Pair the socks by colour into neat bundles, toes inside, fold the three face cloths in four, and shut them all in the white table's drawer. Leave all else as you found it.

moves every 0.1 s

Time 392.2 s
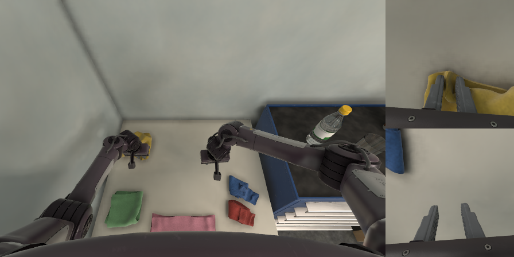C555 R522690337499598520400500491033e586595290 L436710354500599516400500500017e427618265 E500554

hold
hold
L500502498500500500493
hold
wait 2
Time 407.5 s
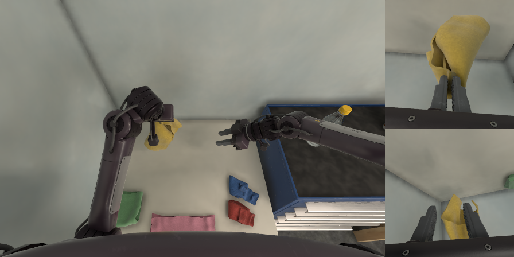C555 R527660350429567523469500405039e614575279 L472630352500588548400500500007e446624253 E500554

hold
hold
hold
hold
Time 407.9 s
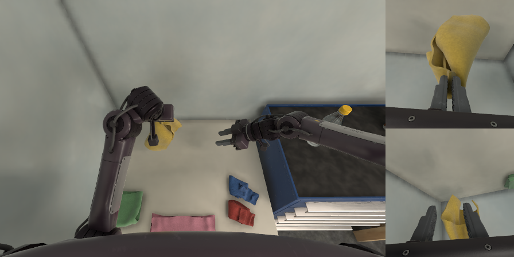C555 R527660350429567523469500405039e614575279 L472630352500588548400500500007e446624253 E500554

R498500498
hold
R498499499
hold
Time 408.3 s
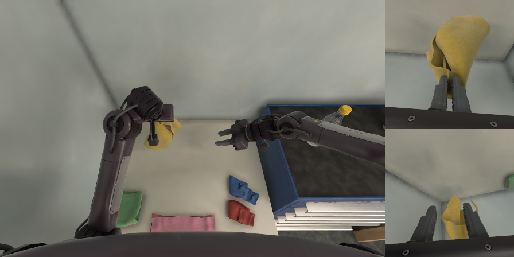C555 R526660350429567523469500405039e614575279 L472630352500588548400500500007e446624253 E500554

hold
R488503496501498503500
R477508494502497506500
R473510494502497507500
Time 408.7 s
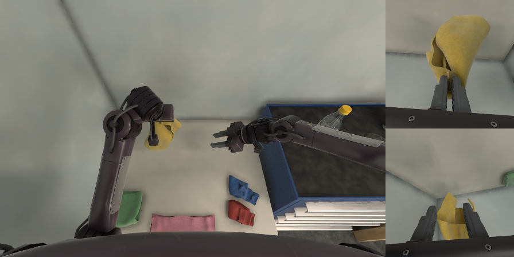C555 R520663348425562522472500404039e612578280 L472630352500588548400500500007e446624253 E500554

R473509494502498508500
R474510495502498508500
R474510495502497508500
R475510495503497507500e482515507
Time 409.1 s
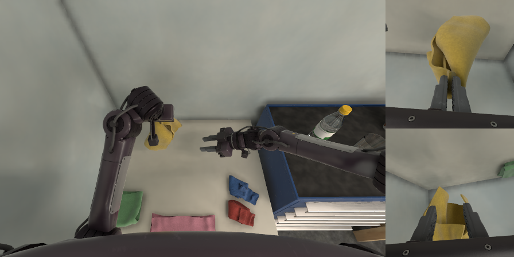C555 R509667347417552520476499403039e606586282 L472630352500588548400500500007e446624253 E500554

R476512495502498507500e481515506
R476512496502498509500e479518505
R475512496502498510500
R476512496502498509500
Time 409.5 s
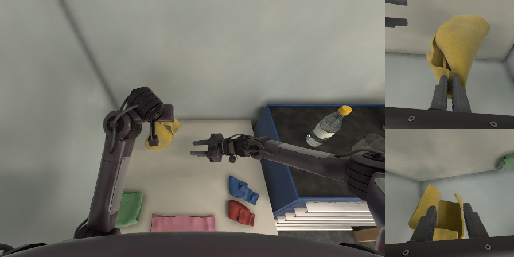C555 R498673345410540518480499402039e597593283 L472630352500588548400500500007e446624253 E500554

R477512497503498509500
R477513498503498510500
R479512497502498509500
R487507497501499505500
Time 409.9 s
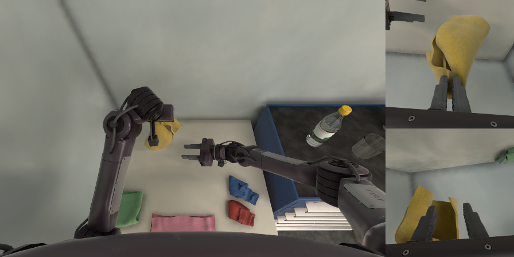C555 R489679344405527516483499401039e585603283 L472630352500588548400500500007e446624253 E500554

hold
hold
hold
R500499499
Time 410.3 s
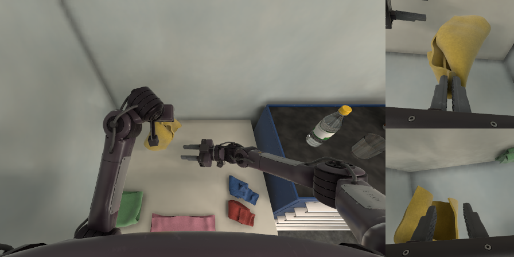C555 R489679344405526516483500401039e584603283 L472630352500588548400500500007e446624253 E500554

hold
hold
hold
hold
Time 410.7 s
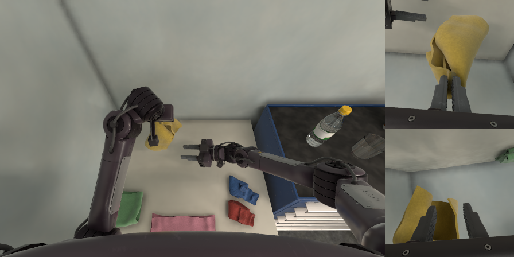C555 R489679344405527516483500401039e584603283 L472630352500588548400500500007e446624253 E500554

hold
hold
hold
hold
